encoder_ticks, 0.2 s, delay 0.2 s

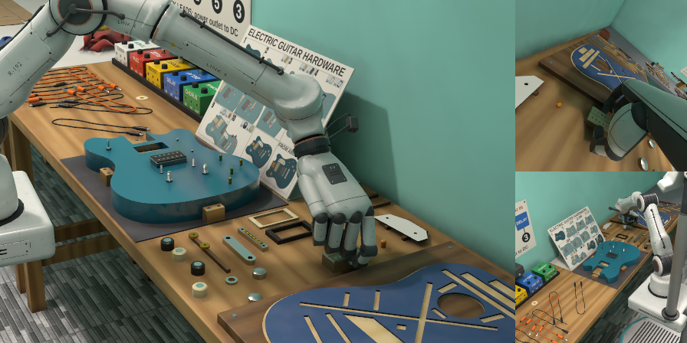R joints 34 38 80 -57 53 65, 614 -484 810, 0 -1 -100, 6 -100 1, 18, tips 24 40 154, 24 93 156, 9 64 89, -14 60 80, -31 59 73. Torso joints 381. Base. Camera -66 -1515 1520, 40 82 -41, 90 -43 2
2431,2475,2962,1399,2653,2790,18,24,40,154,24,93,156,9,64,89,-14,60,80,-31,59,73,381,0,0,2048

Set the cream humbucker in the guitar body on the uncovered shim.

2431,2464,2956,1406,2667,2770,3,25,47,152,25,86,154,9,64,90,-14,62,79,-30,58,73,381,0,0,2048
